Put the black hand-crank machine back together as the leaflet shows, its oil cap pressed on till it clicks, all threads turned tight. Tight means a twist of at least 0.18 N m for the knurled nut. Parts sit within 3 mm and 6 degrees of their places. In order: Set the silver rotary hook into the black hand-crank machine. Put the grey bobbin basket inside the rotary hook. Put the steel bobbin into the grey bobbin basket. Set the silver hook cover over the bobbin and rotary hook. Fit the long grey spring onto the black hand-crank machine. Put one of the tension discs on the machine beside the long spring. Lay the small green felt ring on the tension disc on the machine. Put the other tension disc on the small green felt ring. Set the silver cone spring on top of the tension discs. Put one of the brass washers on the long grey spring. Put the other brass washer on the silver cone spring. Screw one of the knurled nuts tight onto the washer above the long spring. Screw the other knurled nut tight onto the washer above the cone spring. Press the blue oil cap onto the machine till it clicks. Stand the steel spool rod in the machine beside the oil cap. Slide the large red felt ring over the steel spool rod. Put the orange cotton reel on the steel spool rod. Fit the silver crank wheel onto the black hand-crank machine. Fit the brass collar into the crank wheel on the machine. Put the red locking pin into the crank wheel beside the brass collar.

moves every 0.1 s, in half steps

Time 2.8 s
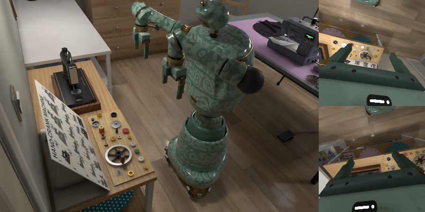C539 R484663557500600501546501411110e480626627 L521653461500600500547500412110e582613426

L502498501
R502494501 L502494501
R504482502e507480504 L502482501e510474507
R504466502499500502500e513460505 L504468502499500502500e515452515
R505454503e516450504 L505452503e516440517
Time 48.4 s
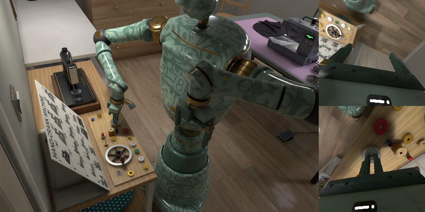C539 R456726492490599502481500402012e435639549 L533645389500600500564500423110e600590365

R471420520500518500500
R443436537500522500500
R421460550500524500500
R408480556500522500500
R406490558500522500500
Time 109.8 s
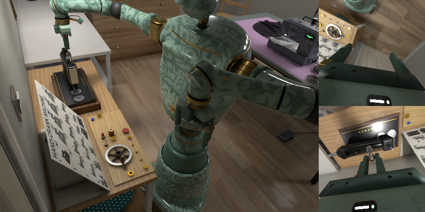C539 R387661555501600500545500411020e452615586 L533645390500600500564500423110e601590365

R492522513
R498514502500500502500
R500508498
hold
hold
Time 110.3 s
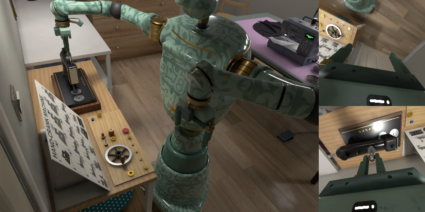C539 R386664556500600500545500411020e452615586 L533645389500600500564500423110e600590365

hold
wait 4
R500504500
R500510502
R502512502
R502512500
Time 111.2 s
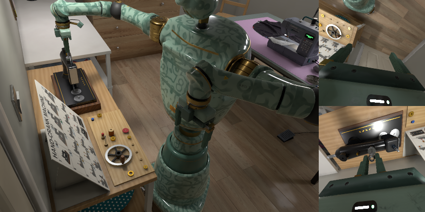C539 R386666556500600500545500411020e452615586 L533645389500600500564500423110e600590365

R500520500
R500530500
R500534500
R502530500
R502518500
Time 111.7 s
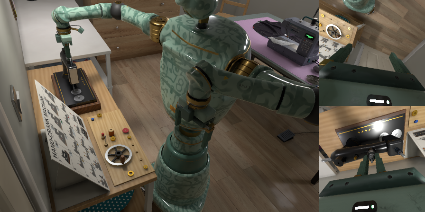C539 R386674556500600500545500411020e452616586 L533645389500600500564500423110e600590365

R500508500
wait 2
R502500500
hold
R502500500500500500508
hold
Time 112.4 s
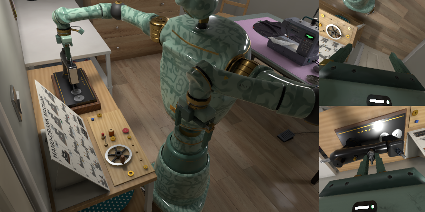C539 R386674556500600500545500411028e452616586 L533645389500600500564500423110e600590365

hold
hold
R500496500500500500503
R500484500
R502470500500500500503
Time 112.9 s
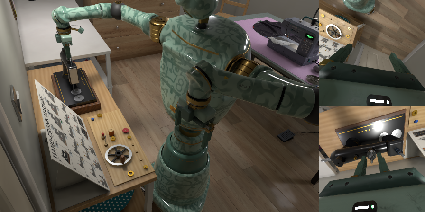C539 R386672556500600500545500411034e452616586 L533645389500600500564500423110e600590365

R504444497
R512428487
R536446458
R560476431
R571492419
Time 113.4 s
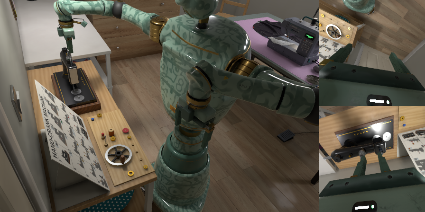C539 R395660546499600500545500411034e453615587 L533645389500600500564500423110e600590365

R574498415500498498500
R576504415
R576510415
R576518417
R577528419
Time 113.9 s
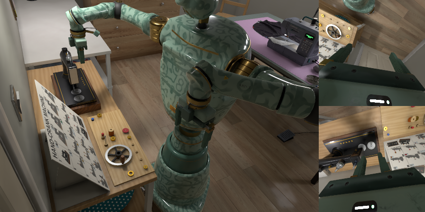C539 R414663524499600500545501411034e452615586 L533645389500600500564500423110e600590365

R577538423
R574548427e473504474
R571556433e472504468
R571562435e471508464
R571566437e467512457
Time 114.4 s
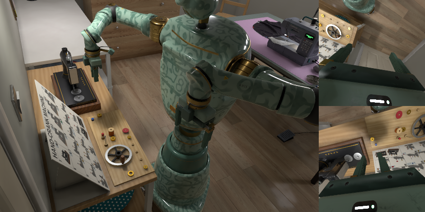C539 R433677506499600501545501411034e445617578 L533645389500600500564500423110e600590365

R569566439498498498500e465516447
R571568439e464526439
R570568441
R570566441
R570566441
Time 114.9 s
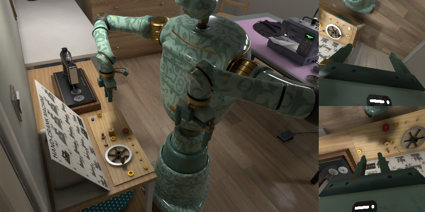C539 R451694490499600500546501411034e436624561 L533645389500600500564500423110e600590365

R569566439
R569568439498500498497
R569566439498500498497
R568568441
R566574444
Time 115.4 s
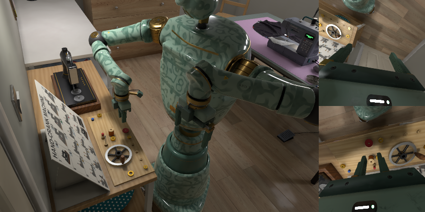C539 R467711476500600500546500411031e433638536 L533645389500600500564500423110e600590365

R557580453
R536578469
R518570484
R509552495
R502530498
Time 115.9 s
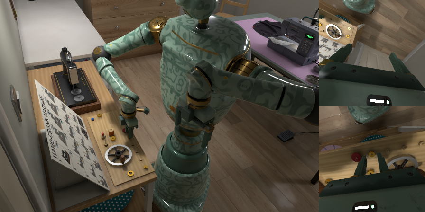C539 R476730468500600500547500412031e438651525 L533645389500600500564500423110e600590365

R500516500
R500508500500500500500
hold
hold
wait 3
R500508502
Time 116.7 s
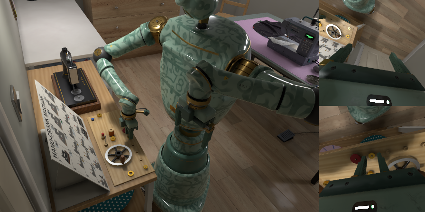C539 R476731468500600500547500412031e438652525 L533645389500600500564500423110e600590365

R500514502
R500514502
R500508500
R500504500
R500502500
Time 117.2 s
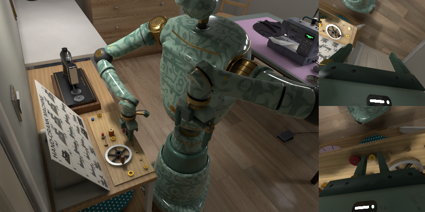C539 R476734469500600500547500412031e439654525 L533645389500600500564500423110e600590365

hold
hold
R502500500500500500479
hold
hold
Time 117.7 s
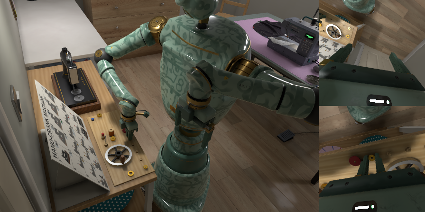C539 R476735469500600500547500412019e439654525 L533645389500600500564500423110e600590365

hold
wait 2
R500486502
R500470502
R500446500
R500424502
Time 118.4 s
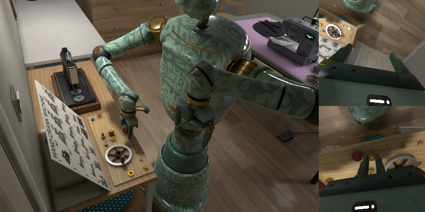C539 R476726469500600500547500412019e438651526 L533645389500600500564500423110e600590365

R489408511
R475406523
R457418539
R441430553
R432436558
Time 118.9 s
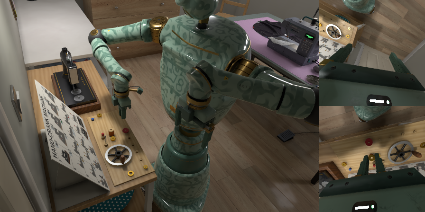C539 R465704477500600500546500411019e432635537 L533645389500600500564500423110e600590365

R430438557
R430440557
R430440559
R432440559502502502500
R430440559
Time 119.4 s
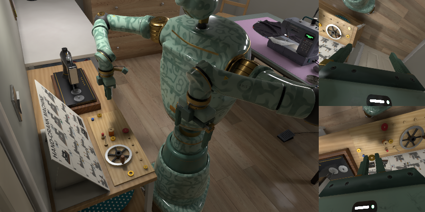C539 R447688492500600500546500411019e436623561 L533645389500600500564500423110e601590365

R430440557
R430440557
R432440559
R432440559
R432440558
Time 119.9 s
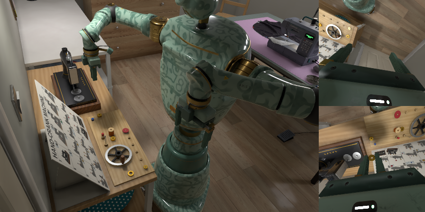C539 R429672508500600500546500411019e444617577 L533645390500600500564500423110e601590365

R432440558
R430444559
R429452563
R427462567
R426474571500502502500
